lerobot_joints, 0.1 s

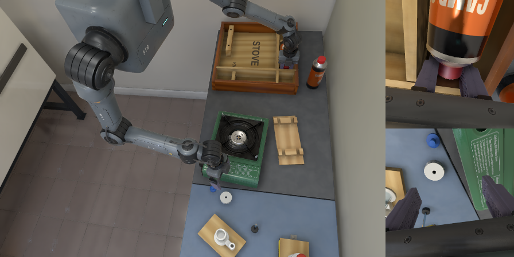R joints -13 4 -6 104 -13 -81 20, 383 -212 147, 16 0 -99, 0 100 0, 94. L joints 29 29 -6 27 -44 -46 -49, 461 500 47, 0 -1 -100, 97 26 0, 34. Torso joints 677. Base. Camera 576 -583 1262, -31 41 -86, 90 41 -13
{"right_j1.pos": -12.8, "right_j2.pos": 4.5, "right_j3.pos": -5.8, "right_j4.pos": 103.5, "right_j5.pos": -13.0, "right_j6.pos": -81.2, "right_j7.pos": 19.8, "right_grip.pos": 100, "left_j1.pos": 28.5, "left_j2.pos": 28.9, "left_j3.pos": -5.9, "left_j4.pos": 26.5, "left_j5.pos": -44.0, "left_j6.pos": -46.5, "left_j7.pos": -49.1, "left_grip.pos": 36, "t1.pos": 677.1, "forward.pos": 0.0, "left.pos": 0.0, "turn_left.pos": 0.0}

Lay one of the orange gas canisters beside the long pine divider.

{"right_j1.pos": -12.7, "right_j2.pos": 4.4, "right_j3.pos": -5.8, "right_j4.pos": 103.5, "right_j5.pos": -13.0, "right_j6.pos": -81.2, "right_j7.pos": 19.8, "right_grip.pos": 100, "left_j1.pos": 30.1, "left_j2.pos": 28.0, "left_j3.pos": -7.1, "left_j4.pos": 22.9, "left_j5.pos": -40.6, "left_j6.pos": -45.4, "left_j7.pos": -51.8, "left_grip.pos": 0, "t1.pos": 677.3, "forward.pos": 0.1, "left.pos": -0.1, "turn_left.pos": 0.0}
